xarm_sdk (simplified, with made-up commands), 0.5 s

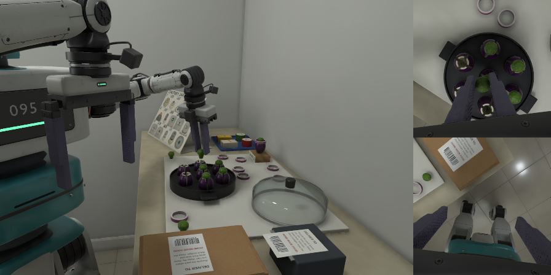R 302 41 258, 0 0 -100, 0 -100 0, 128. L 222 522 142, 3 21 -98, 99 -15 0, 28. Base. Camera 707 -259 455, -49 82 -28, 85 52 2
right.set_servo_cartesian([302.0, 41.2, 257.7, -180.0, 0.1, 0.0])
right.set_gripper_position(850)
left.set_servo_cartesian([222.3, 522.2, 142.5, 179.9, -12.2, 81.6])
left.set_gripper_position(184)
base.move(0.0, 0.0, 0.0)

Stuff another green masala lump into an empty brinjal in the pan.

right.set_servo_cartesian([301.9, 40.9, 257.2, -180.0, 0.0, 0.0])
left.set_servo_cartesian([186.2, 573.7, 121.3, 180.1, -12.9, 85.3])
left.set_gripper_position(177)
